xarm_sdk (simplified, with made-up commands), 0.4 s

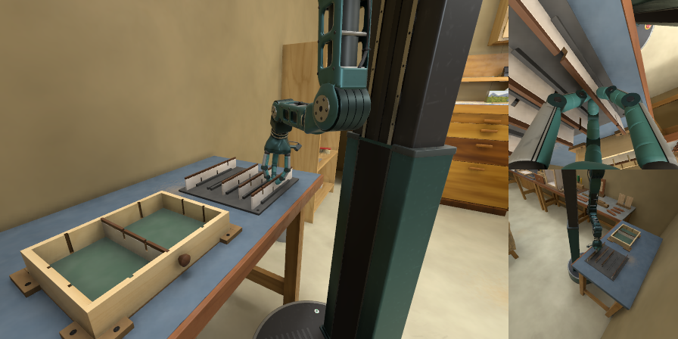R 115 -242 872, 15 15 -98, 24 95 18, 8, tips 0 -11 153, 13 7 153, -10 6 153. Base. Camera 357 485 1174, -22 -92 -33, -97 23 -1
arm.set_servo_cartesian([115.2, -242.1, 872.4, 169.4, 6.1, 164.9])
arm.set_gripper_position(48)
arm.move_thumb(0.0, -10.9, 153.0)
arm.move_index(12.7, 7.3, 153.3)
arm.move_middle(-10.3, 6.0, 152.7)
base.move(0.0, 0.0, 0.0)

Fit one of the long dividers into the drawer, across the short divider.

arm.set_servo_cartesian([115.9, -241.8, 883.7, 169.4, 6.1, 164.9])
arm.set_gripper_position(0)
arm.move_thumb(0.0, -0.1, 147.4)
arm.move_index(-0.3, -0.6, 144.9)
arm.move_middle(3.6, -2.1, 144.7)
